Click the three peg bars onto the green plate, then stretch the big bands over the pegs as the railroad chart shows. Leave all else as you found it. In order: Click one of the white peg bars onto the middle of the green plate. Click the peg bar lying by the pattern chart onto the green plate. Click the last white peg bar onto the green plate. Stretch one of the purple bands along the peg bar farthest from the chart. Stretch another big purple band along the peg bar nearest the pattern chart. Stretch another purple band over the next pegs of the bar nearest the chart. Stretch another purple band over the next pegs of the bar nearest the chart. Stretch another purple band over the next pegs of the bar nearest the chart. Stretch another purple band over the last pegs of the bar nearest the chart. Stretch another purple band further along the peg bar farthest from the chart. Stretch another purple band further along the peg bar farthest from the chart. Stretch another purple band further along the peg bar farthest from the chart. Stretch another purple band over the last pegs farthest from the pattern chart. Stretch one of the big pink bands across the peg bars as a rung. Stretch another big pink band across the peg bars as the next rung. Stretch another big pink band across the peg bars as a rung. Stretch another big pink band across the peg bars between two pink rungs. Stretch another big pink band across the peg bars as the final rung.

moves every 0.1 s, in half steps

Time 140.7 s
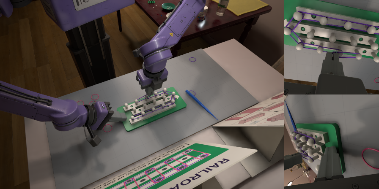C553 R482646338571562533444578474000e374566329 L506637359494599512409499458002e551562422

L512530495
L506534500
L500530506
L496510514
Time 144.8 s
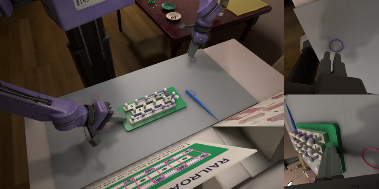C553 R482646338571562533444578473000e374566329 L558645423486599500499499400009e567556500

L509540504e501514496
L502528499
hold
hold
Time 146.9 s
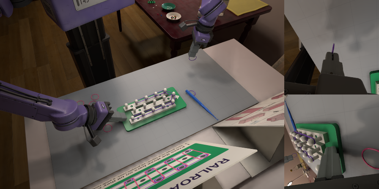C553 R482646338571562533444578473000e374566329 L553635410486599501492500400002e570554490

L404454415501540498500
L397462411501542498500
L396470409498544499500e500486374
L394484408498544499500e491496369
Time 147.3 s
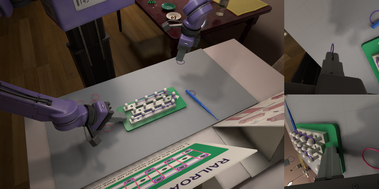C553 R482646338571562533444578473000e374566329 L536628395488599504468500405002e572551470

L394494406500544500500e481502367
L394502406500542500500e466504359
L392504406500542500500e455506362
L392508406499542502500e447514370
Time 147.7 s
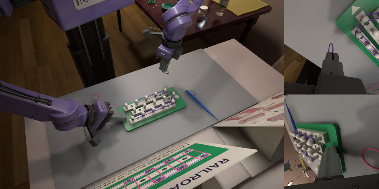C553 R482646338571562533444578473000e374566329 L518628380490599508445501416002e567551447

L392508406499544502500e435518376
L395508404499544502500e425520383
L394506406499544502500e415520389
L395506404499542502500e404522394
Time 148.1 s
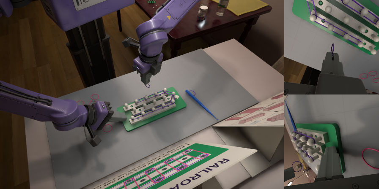C553 R482646338571562533444578473000e374566329 L500629364492599511426501433002e555554426

L394506406499542502500e397524405
L403506413499538502500e392526414
L413506422499534502500e398524432
L434506437499528502500
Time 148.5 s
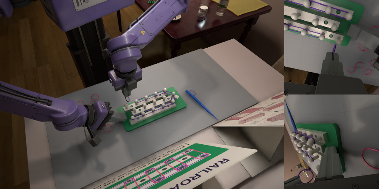C553 R482646338571562533444578474000e374566329 L483629350494599513413501451002e537558411

L454506453499520502500
L476506473
L491504485
L502502494500502500500
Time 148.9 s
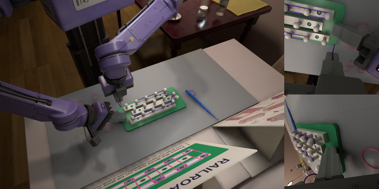C553 R482646338571562533444578474000e374566329 L478629346494599513410500457002e529560407

hold
hold
L503502497
hold
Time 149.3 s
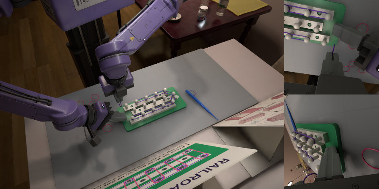C553 R482646338571562533444578474000e374566329 L478629346494599513409500458002e529560406

hold
hold
L503524497
L505544497
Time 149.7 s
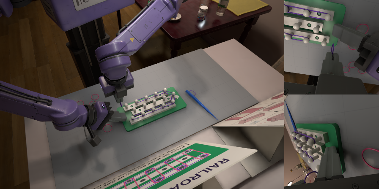C553 R482646338571562533444578473000e374566329 L478631346494599513409500458002e528560406

L519550505e510530509
L536536512
L549518519
L553508520
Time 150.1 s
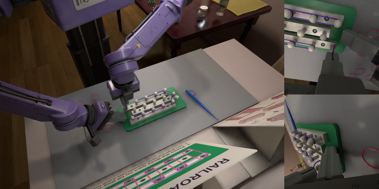C553 R482646338571562533444578474000e374566329 L484637348494599513409500458002e532563408

L555502520
L557502521e550498532
L558500523e548502531
L558500523
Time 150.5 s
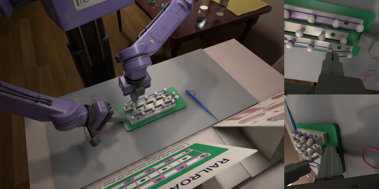C553 R482646338571562533444578474000e374566329 L493637353494599513409500458002e540563413

L545504518
L530510510
L516522500500500500500
L512530495
